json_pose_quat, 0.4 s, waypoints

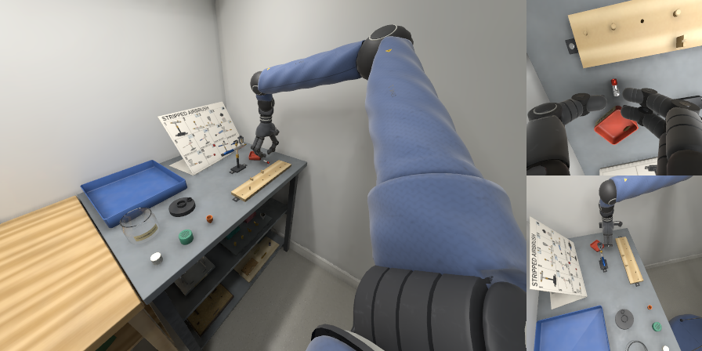R 834 -550 48, 0 0 -100, -7 100 0, 22, tips 0 -23 159, 15 21 161, -15 21 160. Base. Camera 129 -57 465, 70 -47 -54, -56 -83 0
{"arm": {"position": [0.834, -0.550, 0.048], "rotation": [0.001, -0.034, 0.999, -0.001], "gripper": 0.022, "thumb": [0.000, -0.023, 0.159], "index": [0.015, 0.021, 0.161], "middle": [-0.015, 0.021, 0.160]}, "base": [0.000, 0.000, 0.000]}

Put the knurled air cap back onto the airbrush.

{"arm": {"position": [0.825, -0.548, 0.000], "rotation": [-0.001, -0.180, 0.984, -0.001], "index": [0.015, 0.021, 0.160], "middle": [-0.015, 0.022, 0.160]}}
